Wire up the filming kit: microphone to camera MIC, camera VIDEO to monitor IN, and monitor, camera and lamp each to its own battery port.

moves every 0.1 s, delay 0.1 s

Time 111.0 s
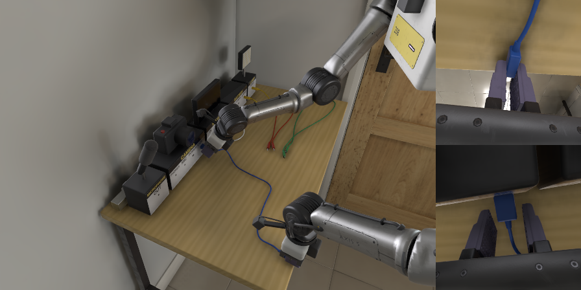C538 R490667456455586523545501589035e586617478 L547674354500600500555500583009e595589301

R504488499 L501481500
R505483498 L498475503501504500500
R505482497 L495476508504509501500
R506484496500499499500 L493483514506513502500
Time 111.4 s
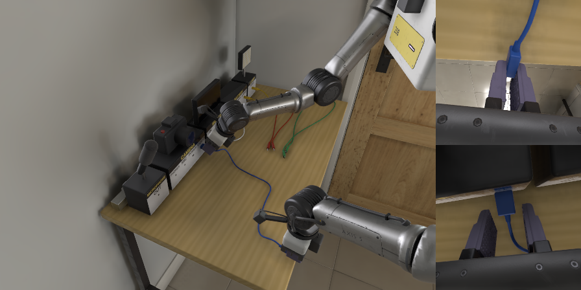C538 R492663456455586522545501589035e587619478 L547668354500600501557500582009e595585299

R509487494498498499500 L492491517507516503500
R510491492497496499500 L492495518507517503500
R511495492497495499500 L492496518508517504500
R511498491496495499500e507506504 L491496518508517504500
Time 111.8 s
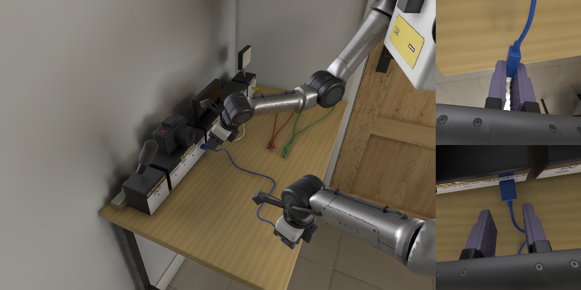C538 R495657453455587519542502590035e590621478 L543662361498599510574495567009e593584299

R510499491496495499500 L491495517507517505500
R510499492496495499500 L491495518507517506500
R510499492496495499500 L491496517507517506500
R510499492496495499500 L492497517507517506500
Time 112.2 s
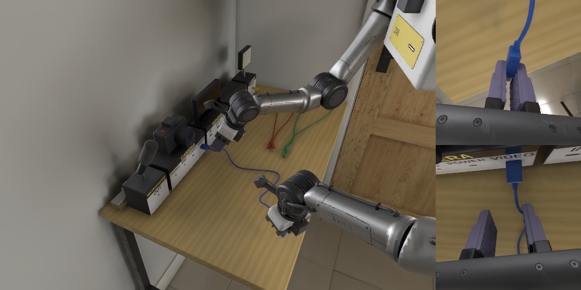C538 R500656450455589511536507593035e594623479 L540660369495597522589494546009e591585300

R509498492496495499500 L492497518506517507500
R509498492496495499500 L491497518506516508500
R508498493496495500500 L491498517507516508500
R508499492496495500500 L492498517506516508500
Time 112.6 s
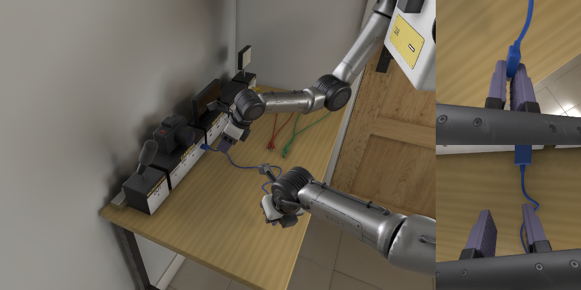C538 R504655446456590502529512595035e597625480 L536659376492594533598500522009e589587302

R509499492496495500500 L492499518506516508500
R508498493496495500500 L491499518506515509500
R508498493496495500500 L491499517506515510500
R508499493496495500500 L492499517506515510500
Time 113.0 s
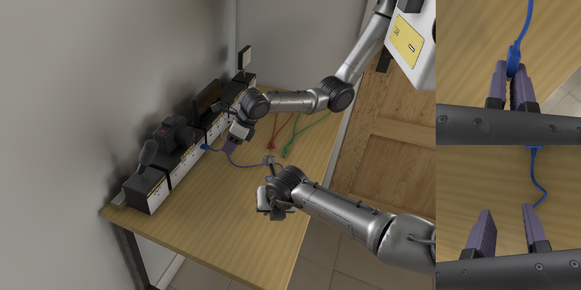C538 R507655443456589493521518596035e601627481 L533659384490589544599512499009e587590304

R508499493496495500500 L492499517506515510500
R507498493496495500500 L491499517506515511500
R507498493496494500500 L491499518505515512500
R507498493496495500500 L491499518505514512500
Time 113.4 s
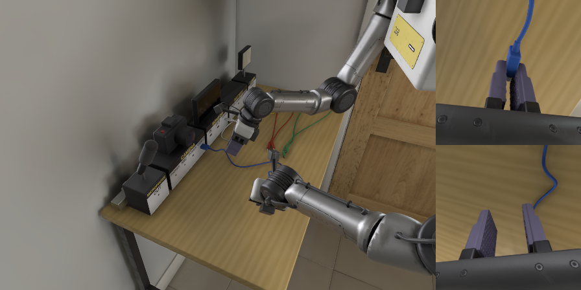C538 R510654440456589485514523596035e603628481 L529658391488583554594527479009e585592307

R507498493496495500500 L492499517505513512500
R508498493496495501500 L492499517505513513500
R508498493496495501500 L492498517505513513500
R508498493496495501500 L491499517505513513500
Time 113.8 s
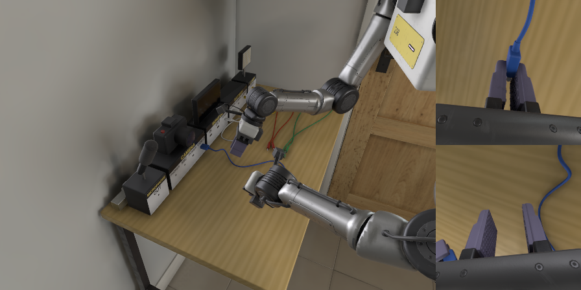C538 R513653437457587476507529595035e606629482 L526658399485576563581546464009e582596311

R507499493496495501500 L491499517505513514500
R508498493496495501500 L491499517505512514500
R508498493496495501500 L492499517505511514500
R508498493496495501500 L492498517505511515500
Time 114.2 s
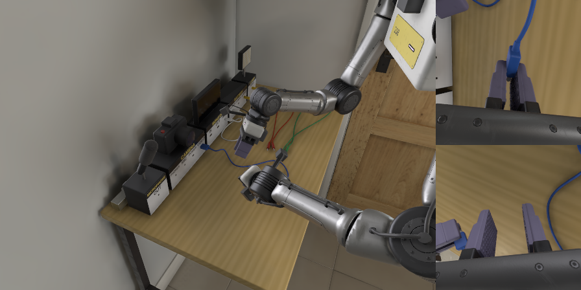C538 R517652434458585468499535594035e608630483 L522657406484568572562563454009e580599315

R508498492495495501500 L492498517504511515500
R508498492495495501500 L492499517504511515500
R509498493496495502500 L491498517505510516500
R509498493496495502500 L492498516505509516500
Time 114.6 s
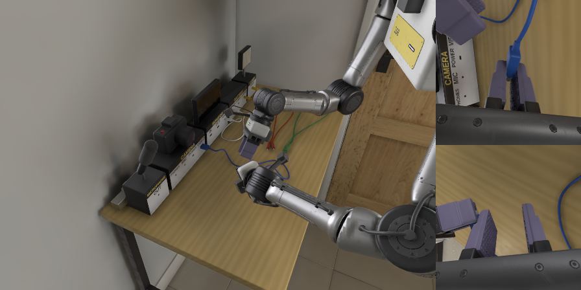C538 R520652430459582460492541591035e611631484 L519657413482559579539578451009e579603320

R509498493496496501500 L493499515504508515500
R508500492496496501500 L494499512503507512500
R507502490496496502500 L495499509502505509500
R505507489497496502500 L497499505501502505500
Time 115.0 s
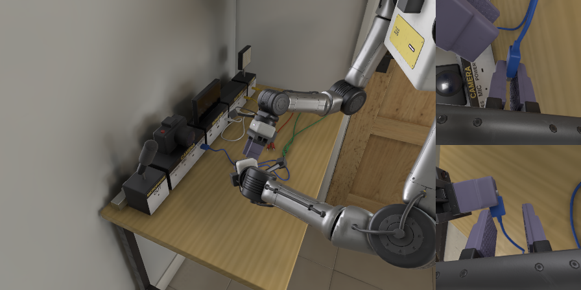C538 R524651427460578452485546588035e614633485 L516656420481550585516587453009e580609325

R503513489 L500500502500501502500
R500515489 L500500500
R498514490
R498510494
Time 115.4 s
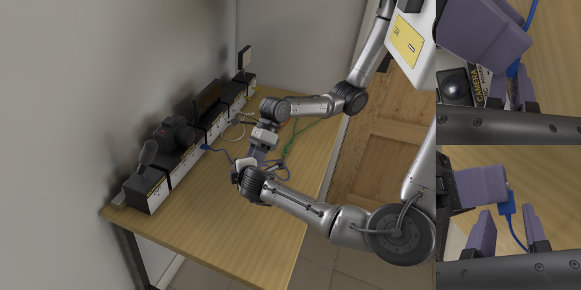C538 R525656422460576449481548586035e615633483 L515656421481548586510588453009e580610327

hold
hold
R500500500499500500465
hold
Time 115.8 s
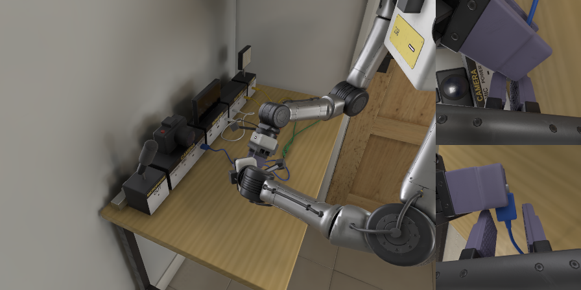C538 R525658421460576449481548586035e615632482 L515656421481548586510588453009e580610327

hold
hold
hold
hold
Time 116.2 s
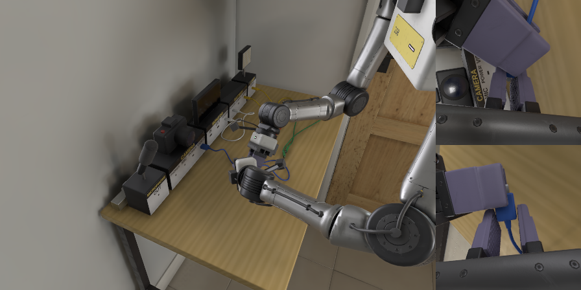C538 R525658421460576448481548585021e615633483 L515656421481548586511588453009e580610327

hold
hold
L500500500500500500521
hold
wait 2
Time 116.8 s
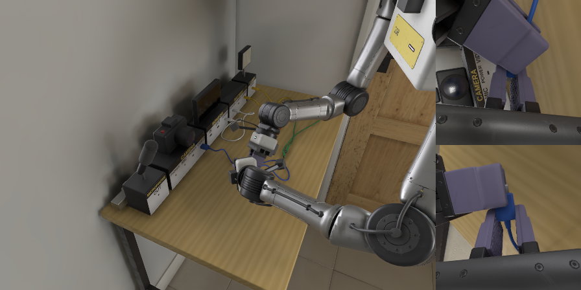C538 R525658421460576448481548585019e615633483 L515656421481548586511588453012e580610327

hold
hold
L501498497
L503493486
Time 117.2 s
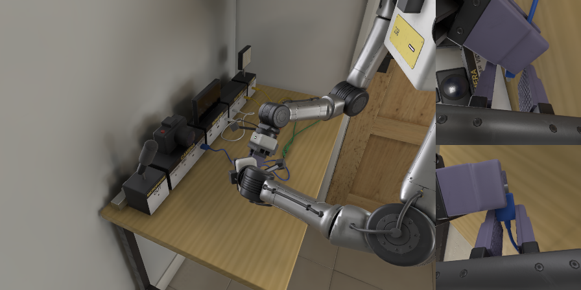C538 R525658421460576448481548585019e615633483 L515656421481548586511588453030e580610327

R499500502501501500500 L504489480500498498500
R496501509504504498500 L502491485499494492500
R492502518507507497500 L499496496498490487500
R488503527510511496500 L496499503498488485500e488489496
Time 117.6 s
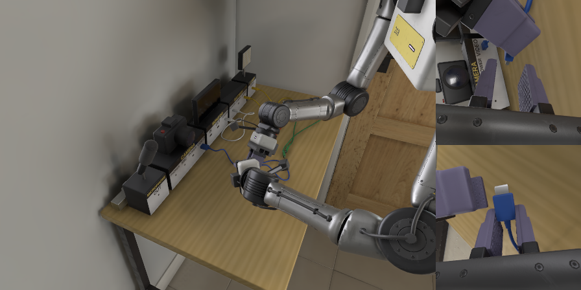C538 R524658422460577451483547587019e614632483 L516653415480550584517587453030e581606321

R486503531511513496500 L497500505498488485500
R485503532512514497500 L497500504499488485500
R484503534513515497500 L496501504499487485500
R485503534512516498500 L496501505498486485500
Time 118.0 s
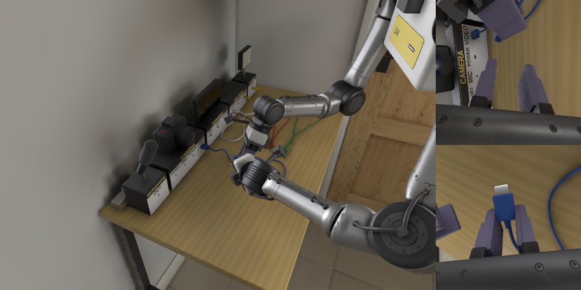C538 R519660435457586471502533594019e611632483 L515652416477557579543579456030e577603321

R485502534512515499500 L496500505498486486500
R485502534512515500500 L497500505499486487500
R485502534512516501500 L497501505500485487500
R485502533512516502500 L497501504500485487500
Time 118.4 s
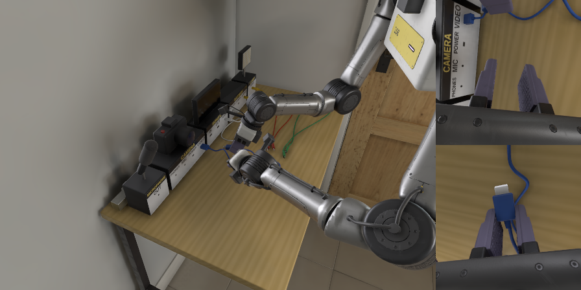C538 R512661450456590496524516596019e607630483 L513653419474564573566566465030e575604323

R486503533511514502500 L497500504499485487500
R486507531509510502500 L496500504499484488500
R487512527506507502500 L496500505500484488500
R490514521 L497501505500484488500
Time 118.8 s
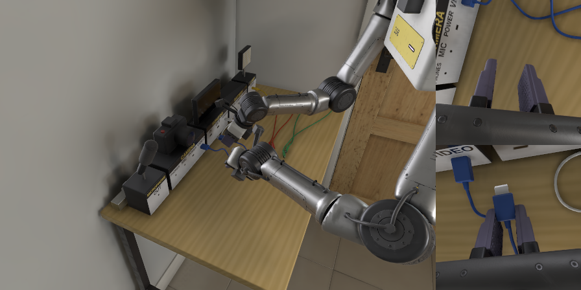C538 R506663463455587519543502590019e603629484 L512653420471570565583552482030e576608327

R493512514e495499510 L497501504500483489500
R497506508 L496500504500483490500
L496500504500483490500
L497500504500483490500
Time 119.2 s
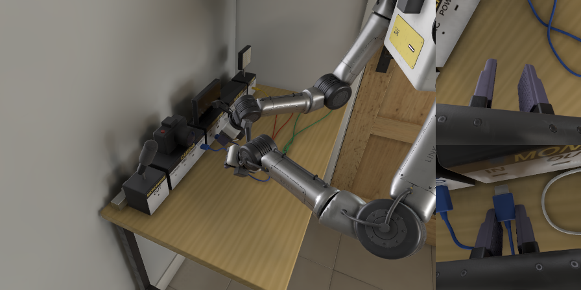C538 R503667470455586523546500589019e601628488 L510653422468575558593538503030e577613333

R500501499 L497501504501483491500
L497500505501483492500
R500500500 L496500504501482492500
L496500504501482492500
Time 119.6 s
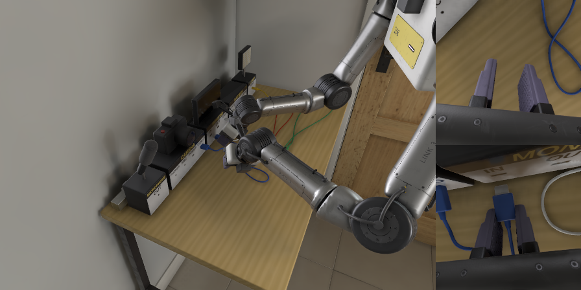C538 R503668470455586523545500589019e601628488 L509653424464579550593525527030e578617339

L497500504501482492500
L497500504501482493500
L496500504501482494500
L496500505502481494500
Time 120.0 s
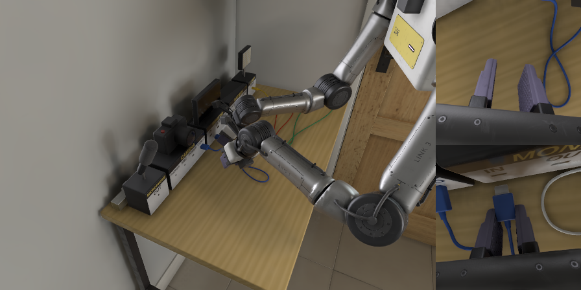C538 R503667470455586523545500589019e601628488 L507653426462583541585514552030e579621346

L496500505502481495500
L497500504502481495500
L497500503502482495500
L497500504502483496500
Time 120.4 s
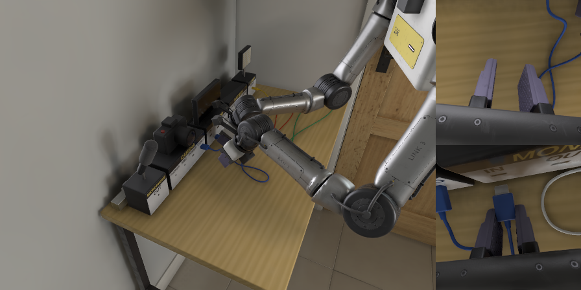C538 R503667470455586523545500589019e601628488 L506653428458585532568505574030e581625354

L497500504502484497500
L498500503501487498500
L499500501500492499500
L499500500500496500500
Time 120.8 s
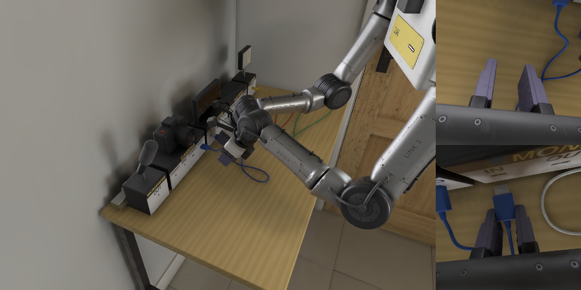C538 R503667470455586523545500589019e601628488 L505653429456587524549500587030e582628362

hold
hold
R497500501
R494500503
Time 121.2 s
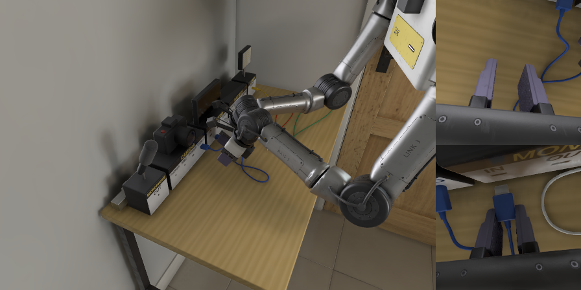C538 R503667470455586523545500589019e601628488 L505653429455587523546500589030e583628363

R493499503
R494499503
R495499502
R495500502
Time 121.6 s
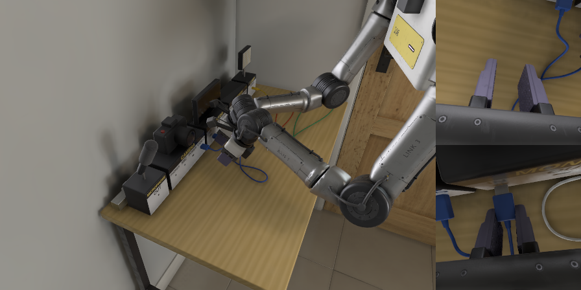C538 R501667471455586523546500589019e599627488 L505653429455587523546500589030e583628363

R494498503
R492497504
R490496505501500501500
R488495506 L498499501
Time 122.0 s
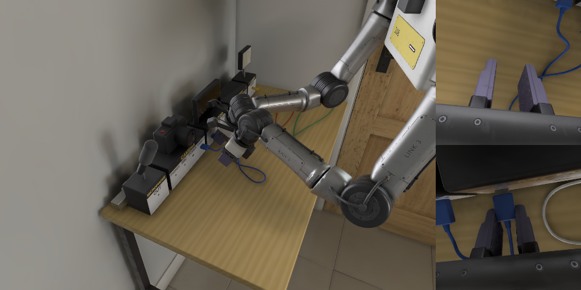C538 R500667472456587522545500589019e597626488 L505653429455587523546500589030e583628363

R486494507501500503500
R486493507
R486493507
hold
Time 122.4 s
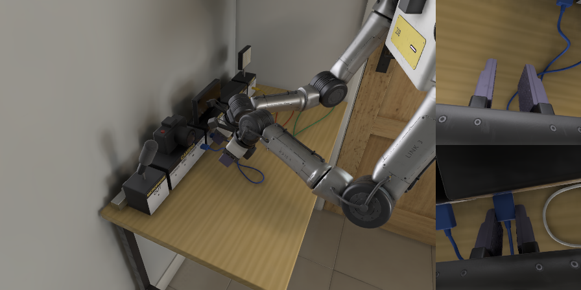C538 R499667472456587523546500589019e596625488 L506654429456587523546500589030e583628363

hold
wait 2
L493497503
L491497504
L491497504
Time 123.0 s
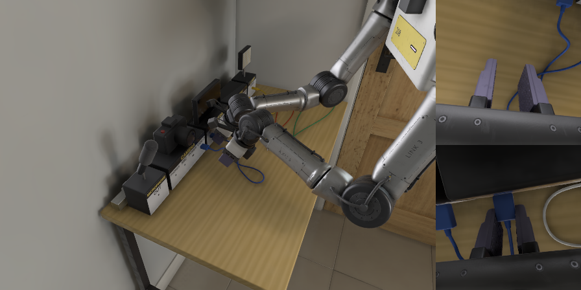C538 R499667472456587523546500589019e595625488 L505653429456587523546500589030e583628363

L493497503
hold
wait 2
R491495505501500502500
R496497502
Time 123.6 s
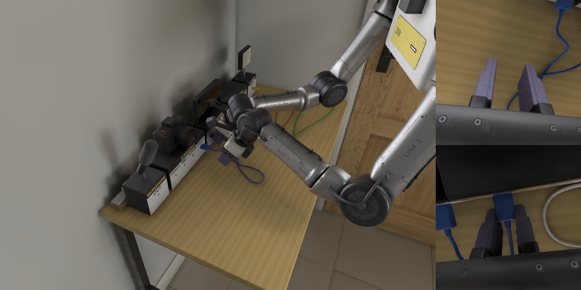C538 R499667472456587523546500589019e595625488 L504653429456587523546500589030e582628363

R499499501500499501500
R501500500
R501500500
hold
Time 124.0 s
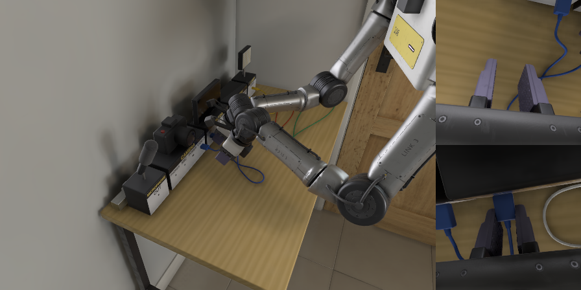C538 R499667472456587522546500589019e597626488 L503653430455587523546500589030e582628363

hold
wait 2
L502501499
L504501499
L505502498
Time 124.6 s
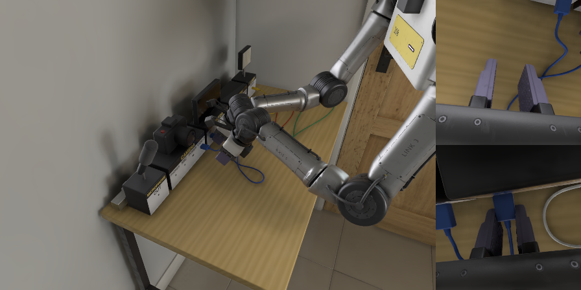C538 R499667472455587522545500589019e597626488 L504653430455587523546500589030e582628363

hold
hold
hold
R501500499500501500511
hold
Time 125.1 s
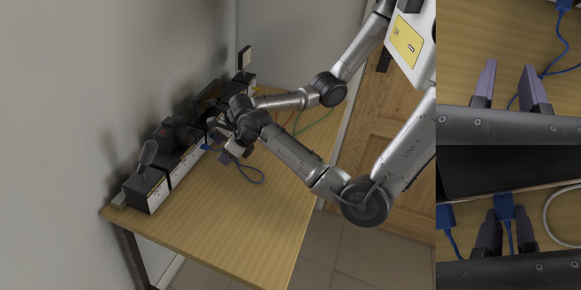C538 R499667472455587522545500589019e597626488 L504653429455586523546500589030e583628363

hold
hold
hold
R501500500
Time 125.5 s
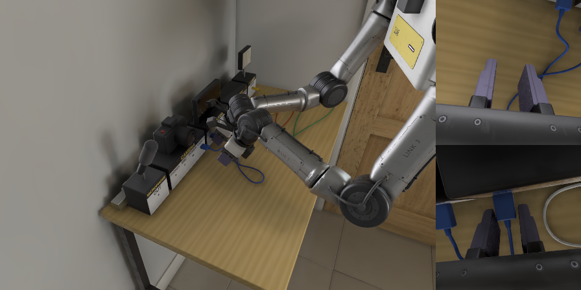C538 R499667472456587523546500589030e597626488 L505653429455587523546500589030e583628363

R501497500
R504487499
R507478497501499500500
R512477496502495497500
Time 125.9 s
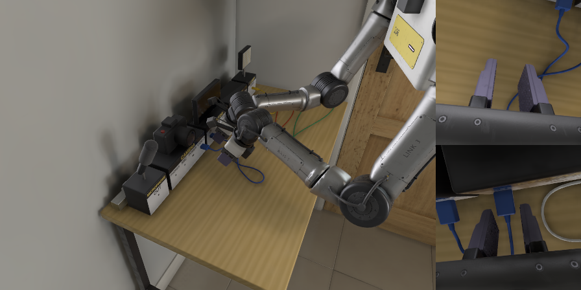C538 R500664472455587523546500589030e598626488 L505653429455587523546500589030e583628363

R516481497503490495500
R518488498504486493500
R519495499505485492500
R519499499506484491500e504502515
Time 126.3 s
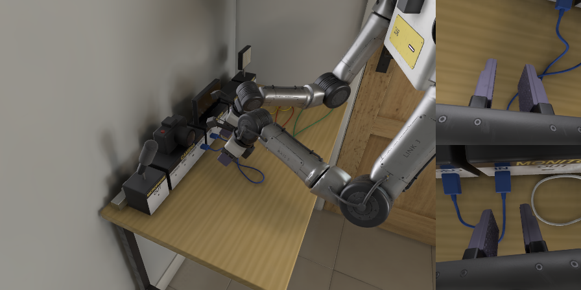C538 R507657470459589520531493595030e601628490 L505653429455587523546500589030e583628363

R519499498505483491500
R518499499504483492500
R517500499504483492500
R517501500504483492500
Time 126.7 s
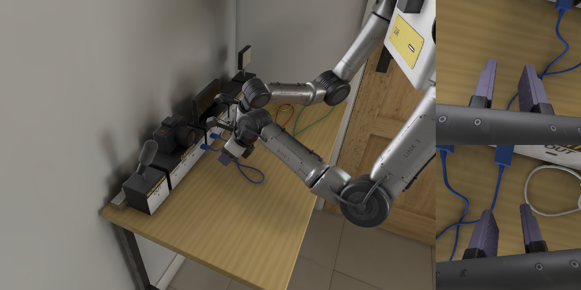C538 R515656470466592517505484599030e603629496 L505653429455587523546500589030e583628363

R516501500503483492500
R516502500503483492500
R515502501503483492500
R515502501503482493500
